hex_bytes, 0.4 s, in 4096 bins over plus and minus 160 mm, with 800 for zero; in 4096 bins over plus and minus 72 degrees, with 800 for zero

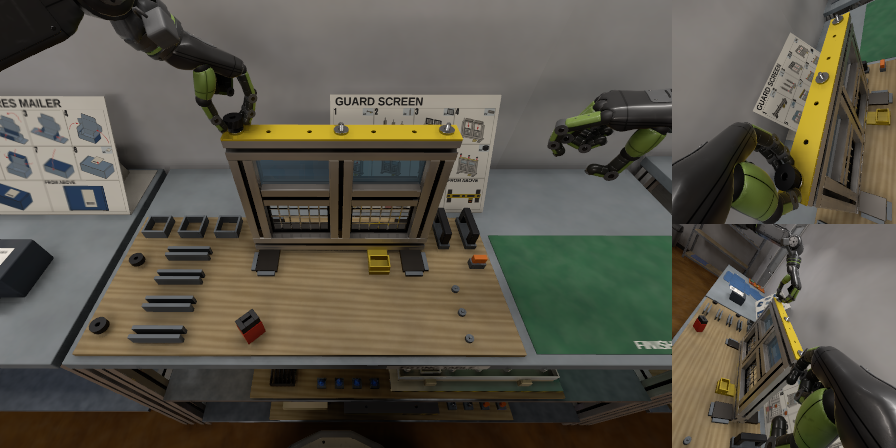R 340 283 362, -32 94 12, -88 -35 32, 25, tips 16 19 106, 17 75 108, 6 44 74, -10 40 66, -22 39 59. L -171 272 469, -1 100 0, -73 -1 -69, 25, tips 16 -27 124, 24 -66 125, 7 -66 125, -10 -43 56, -22 -42 51. Base. Head 0 49. Camera 626, 0 75 66, 100 0 0

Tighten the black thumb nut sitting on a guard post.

800800800800800800BD580080080080080080080080080080080080080080080080D800804801801CB0E5F800800800800800800800800800800800800800800800800800800800800
